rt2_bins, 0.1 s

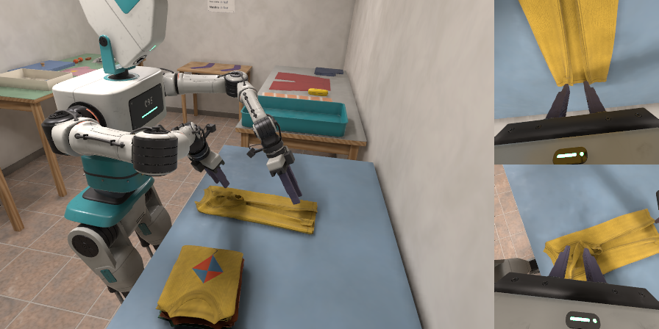R 362 57 87, 27 43 -86, 86 -50 2, 34. L 632 30 86, 49 -9 -87, 7 100 -6, 36. Base. Camera 639 -863 691, -17 86 -49, 98 21 3

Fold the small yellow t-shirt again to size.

0 127 125 129 125 128 135 182 118 136 130 124 134 138 177 128 128 128
